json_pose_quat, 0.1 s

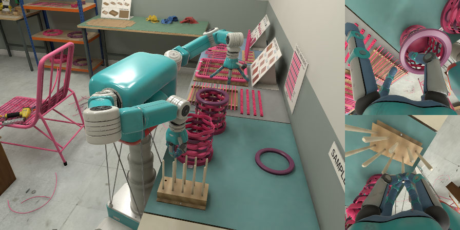R 335 -221 197, 0 1 -100, -100 10 0, 1, tips 0 -5 122, 7 0 123, 0 10 123, -7 0 123. L 352 348 282, 1 -1 -100, 28 -96 1, 39, tips 0 26 123, 95 0 110, 0 -26 123, -95 0 109. Base. Camera 679 -919 880, -39 74 -54, 88 47 2
{"right": {"position": [0.335, -0.221, 0.197], "rotation": [0.001, -0.672, 0.740, 0.004], "gripper": 0.001, "thumb": [0.000, -0.005, 0.122], "index": [0.007, 0.000, 0.123], "middle": [0.000, 0.010, 0.123], "ring": [-0.007, 0.000, 0.123]}, "left": {"position": [0.352, 0.348, 0.282], "rotation": [0.003, 0.990, 0.140, 0.003], "gripper": 0.039, "thumb": [0.000, 0.026, 0.123], "index": [0.095, 0.000, 0.110], "middle": [0.000, -0.026, 0.123], "ring": [-0.095, 0.000, 0.109]}, "base": [0.000, 0.000, 0.000]}

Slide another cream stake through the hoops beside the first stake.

{"right": {"position": [0.336, -0.221, 0.219], "rotation": [0.002, -0.672, 0.741, 0.003], "gripper": 0.000, "thumb": [0.000, 0.013, 0.109], "index": [-0.022, 0.000, 0.098], "middle": [0.000, -0.020, 0.099], "ring": [0.022, 0.000, 0.099]}, "left": {"gripper": 0.040, "thumb": [0.000, 0.027, 0.124], "index": [0.097, 0.000, 0.108], "ring": [-0.097, 0.000, 0.107]}}
